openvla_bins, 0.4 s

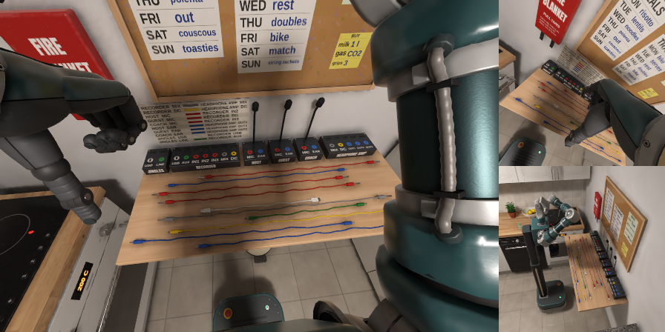R -166 0 216, 0 62 78, -12 -78 62, 72, tips 15 -12 123, 16 105 124, 6 44 76, -11 40 70, -21 38 66. Base. Head -7 52. Camera 1546, 0 -62 -78

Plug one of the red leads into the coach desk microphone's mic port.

128 128 128 128 128 128 148 128 137 129 127 119 129 128 128 128 128 128 127 127 129 126 128 128 128 128 128
